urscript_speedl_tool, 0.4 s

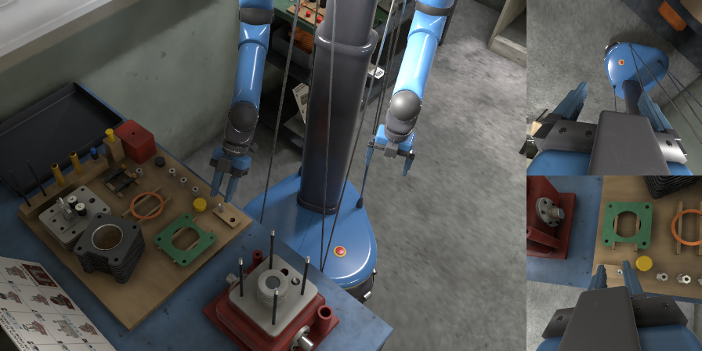R -89 1167 873, -26 82 -51, -89 1 46, 32. L 365 1139 964, 0 100 0, -94 0 35, 94. Base. Camera 2040, 2 78 63, 100 -2 0

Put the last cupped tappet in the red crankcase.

speedl(in_tool([-0.021, 0.012, 0.029, 0.00, 0.00, 0.00]), a=5) # right
rq_move(168) # right
speedl(in_tool([0.000, 0.000, 0.000, 0.00, 0.00, 0.00]), a=5) # left
rq_move(0) # left
set_base([0.000, 0.000, 0.000])
